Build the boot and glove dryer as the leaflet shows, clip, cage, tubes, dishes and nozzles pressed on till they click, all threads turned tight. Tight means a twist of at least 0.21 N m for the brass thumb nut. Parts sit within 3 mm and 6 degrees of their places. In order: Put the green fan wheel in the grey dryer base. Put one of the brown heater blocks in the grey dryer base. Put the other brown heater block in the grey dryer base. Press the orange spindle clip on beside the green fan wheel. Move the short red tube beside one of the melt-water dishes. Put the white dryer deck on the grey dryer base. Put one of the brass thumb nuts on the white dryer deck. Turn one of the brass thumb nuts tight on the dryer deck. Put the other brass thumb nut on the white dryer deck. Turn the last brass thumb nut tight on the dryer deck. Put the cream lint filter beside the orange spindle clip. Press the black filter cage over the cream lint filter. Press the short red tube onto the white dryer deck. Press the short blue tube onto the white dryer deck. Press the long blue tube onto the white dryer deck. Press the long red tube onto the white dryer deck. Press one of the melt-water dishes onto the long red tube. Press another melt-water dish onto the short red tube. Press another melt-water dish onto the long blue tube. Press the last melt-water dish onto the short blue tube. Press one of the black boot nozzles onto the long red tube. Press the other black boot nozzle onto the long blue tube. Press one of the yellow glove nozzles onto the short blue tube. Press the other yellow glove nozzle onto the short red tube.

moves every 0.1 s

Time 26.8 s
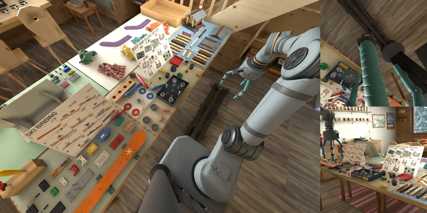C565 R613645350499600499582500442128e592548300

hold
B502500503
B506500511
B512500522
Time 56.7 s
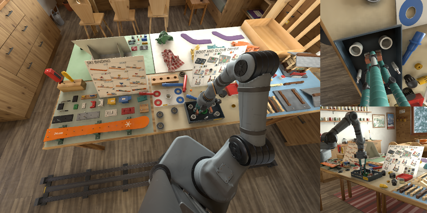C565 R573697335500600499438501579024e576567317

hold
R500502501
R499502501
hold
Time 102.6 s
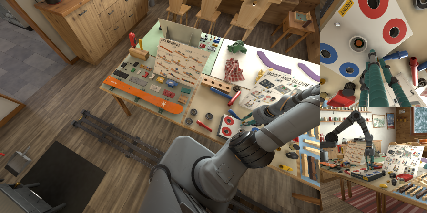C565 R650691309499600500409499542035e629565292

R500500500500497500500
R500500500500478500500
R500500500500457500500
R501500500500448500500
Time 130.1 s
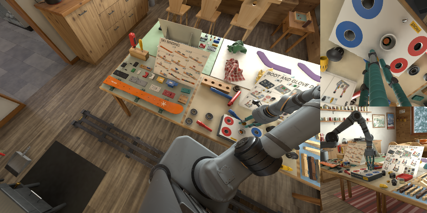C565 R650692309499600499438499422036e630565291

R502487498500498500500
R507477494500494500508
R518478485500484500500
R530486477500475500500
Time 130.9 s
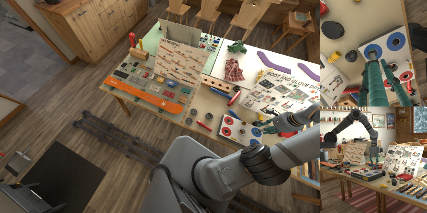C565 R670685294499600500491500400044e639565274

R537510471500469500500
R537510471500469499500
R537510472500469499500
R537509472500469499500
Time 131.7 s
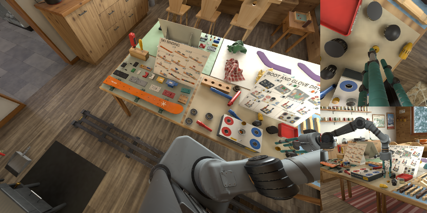C565 R702693270499600500573501431044e657584256

R510502493500490499500
hold
hold
hold
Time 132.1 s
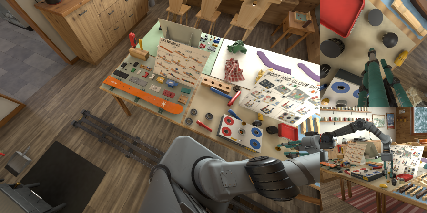C565 R704694268499600500579501438044e658586255

R501512501
R502523502
R502525502
R501521501500500500466
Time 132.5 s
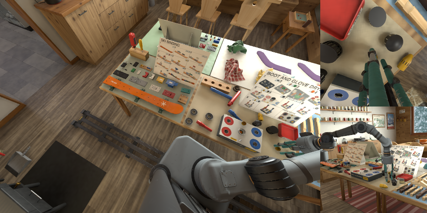C565 R705702268499600500578501438044e660592255

R500512500
hold
hold
hold
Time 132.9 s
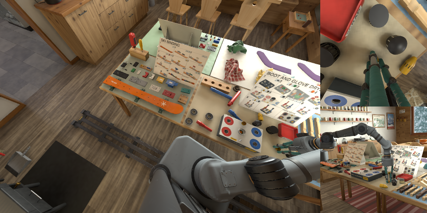C565 R705705268499600500579501438026e660594256

hold
hold
hold
R499498500
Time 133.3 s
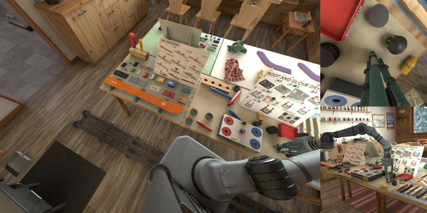C565 R705705268499600500579501438025e660594256

R498489500500499500500
R495479501500497500500
R483472503500489500500
R470471505500481500500
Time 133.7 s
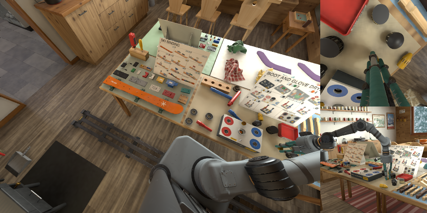C565 R701697269500600500583500445025e657585256

R462477507500476501500
R458485508500473502500e480471501
R457491508500472502500e480477501
R457493507500472501500
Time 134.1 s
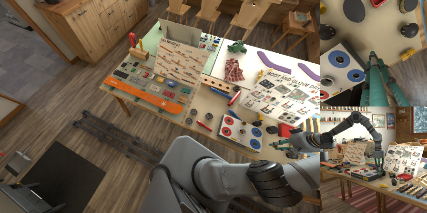C565 R684689272500600500598500482025e648570256

R457494507500473501500
R457494508500473501500
R458494508500472501500
R458494507499472501500
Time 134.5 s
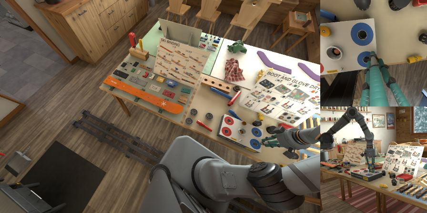C565 R665686275500600501597499524025e638561258

R458494508499473501500
R457494509500473501500
R458496508500473502500
R460498507500474501500
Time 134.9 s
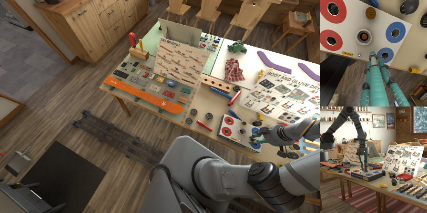C565 R646683278500600500578500562025e628555262

R468503505500479501500
R478507504500486501500
R490506502500493501500
hold
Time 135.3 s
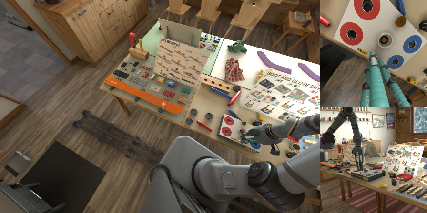C565 R636685279500600500562500579025e624555266

R500500500
hold
hold
R501503499
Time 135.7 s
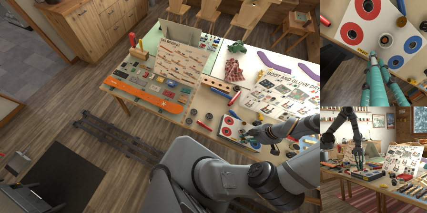C565 R636685280499600500562500579025e624555266

R501505499
R501504499
R500503500
R500504500
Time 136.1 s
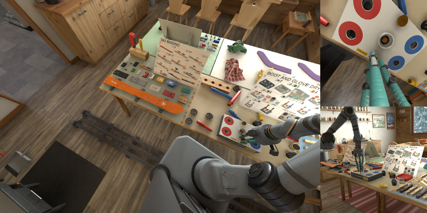C565 R636687279499600500562500579025e626556267

R500505500
R500504500
hold
hold
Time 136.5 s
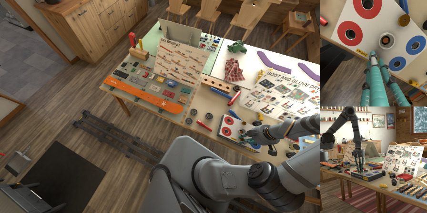C565 R636689279499600500562501579025e626557268

hold
R500503500
R500507501500503500500e501506500
R500505501500521500500e500506499
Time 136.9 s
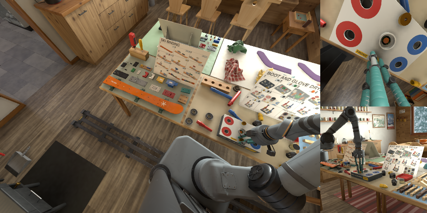C565 R636690279499600500567501575025e627559268

R501501501500540500500e500501500
R501501501500549500500
R501501501500551500500e500502499
R501501501500551500500
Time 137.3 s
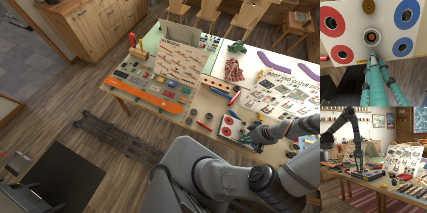C565 R636691279499600499600501509025e627559268

R501501500500550500500
R501501501500550500500e500501500
R500501500500551500500
R500501500500551500500e499501499
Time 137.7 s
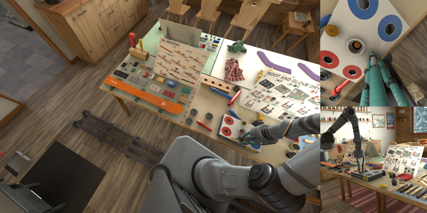C565 R636690279499600500577500437025e627559269

R500501500500550500500
R500501500500550500500e499501498
R500501500500551500500
R500501500500551500500
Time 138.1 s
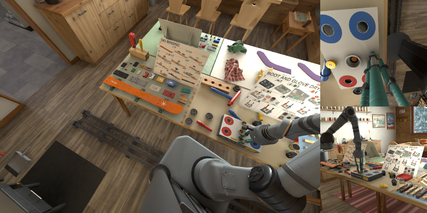C565 R636691279499600500511500401025e627559268

R500501500500550500500e501501501
R500501500500550500500
R500501500500551500500
R500501500500551500500e500501500
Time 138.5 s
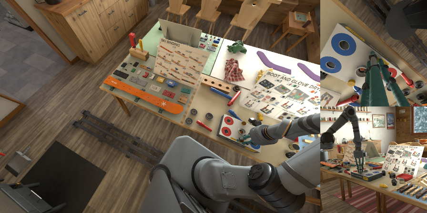C565 R636691279499600499437499422025e627559269

R500501500500550500500e498502497
R499501500500550500500
R499501501500551500500
R499501501500551500500
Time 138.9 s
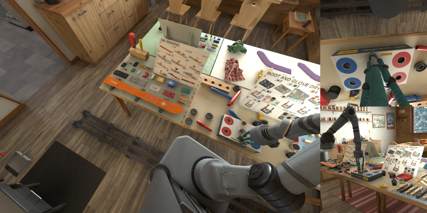C565 R636691279500600499401500488025e627559269

R499501501500547500500e501501502
R500501501500529500500
hold
hold
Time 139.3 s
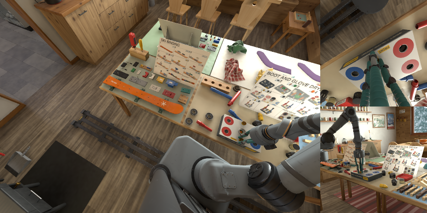C565 R636691279500600499403500524025e627559269

R500501501500500500510
hold
hold
hold
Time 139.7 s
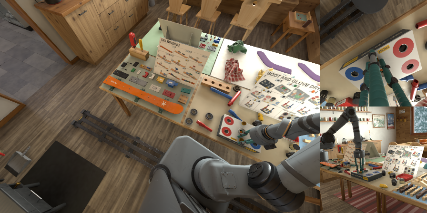C565 R636691279500600499403500524035e627559269

R499500500500496500500
R499500500500478500500
R500500500500459500500e498501496
R500500500500452500500
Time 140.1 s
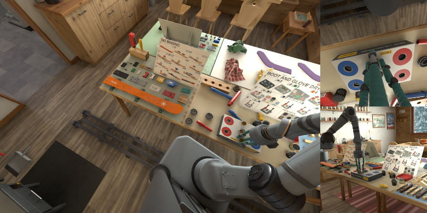C565 R636691279500600499402500482035e627559269

R500500499500451500500
R500500500500451500500
R500500500500450500500e498500496
R500500500500450500500
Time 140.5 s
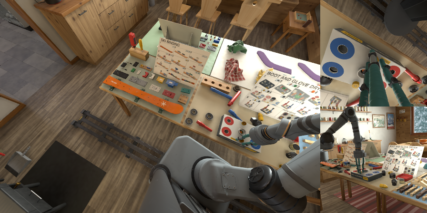C565 R636691279500600499442499419035e626559268

R500500499500451501500
R501500501500451501500
R501500501500450500500
R500500499500451500500e496501493
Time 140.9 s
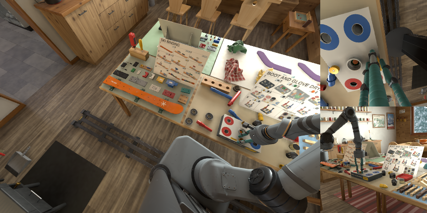C565 R636691279499600499514499401035e626560267

R499499499500451500500
R500499500501450500500
R500500501500450500500
R500501500500451500500
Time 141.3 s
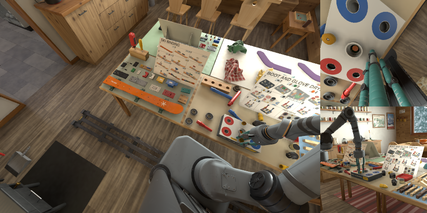C565 R636691279500600499579500438035e625560265

R500500500500450500500
R500500500500450500500
R500500500500450500500
R500500500500451500500
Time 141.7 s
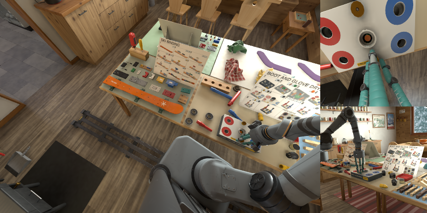C565 R636691279499600500599501510035e625560265

R500500500500451500500
R500500500500450500500
R500500500500450500500
R500500500500450500500
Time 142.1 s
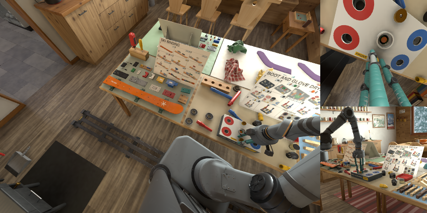C565 R636691279499600500565501576035e625560264

R500500499500450500500
R500500499500451499500
R500500500500454499500
R500500501500472500500
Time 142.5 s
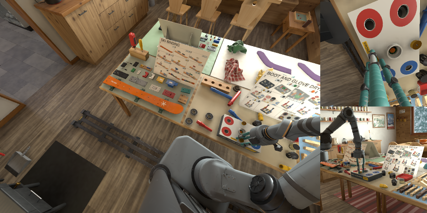C565 R636691279499600500500500600035e624561264

R500500501500491500500
hold
R500500500500500500479
hold
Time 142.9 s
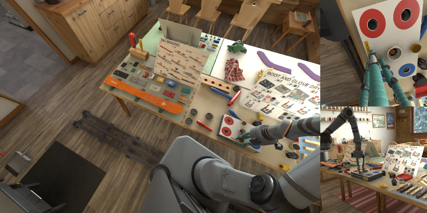C565 R636691279499600500497500600032e624561264

hold
hold
hold
hold
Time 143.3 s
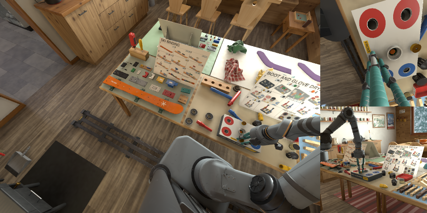C565 R636691279499600500497500600025e624561264

hold
hold
R500500500500504500500
R500500500500521500500
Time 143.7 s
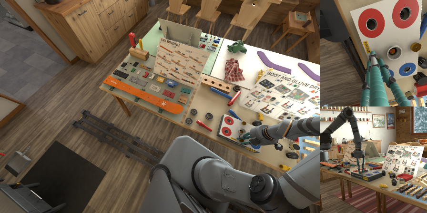C565 R636691279499600500504500600025e625561264

R500500500500540500500
R500500500500548500500
R500500500500549500500e500501500
R500500500500550501500
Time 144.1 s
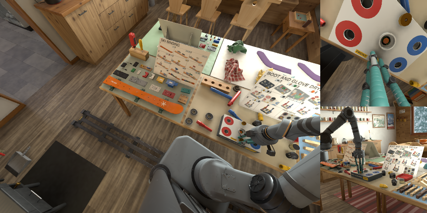C565 R636691279500600500569501572025e625561264

R500500500500549500500
R500500500500549500500
R500500501500550501500
R500500501500550500500e499502500
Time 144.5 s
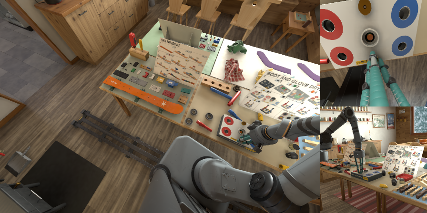C565 R636691279500600499600501504025e625561265

R500500501500550500500
R500500501500550500500
R500500501500549500500
R500500501501549500500
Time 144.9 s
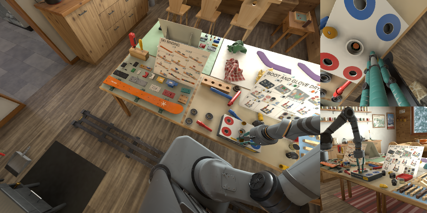C565 R636691279499600499575500434025e625560265

R500500501501549500500
R501500501500549500500
R501500501500550500500
R501500501501550500500
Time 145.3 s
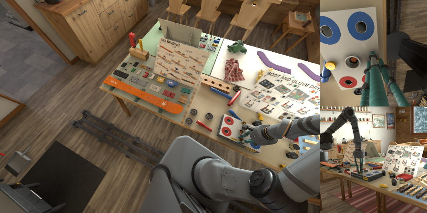C565 R636691279499600499508499400025e626560266

R501500501500550500500
R501500500500550500500
R501500500500549500500
R501500500500550500500
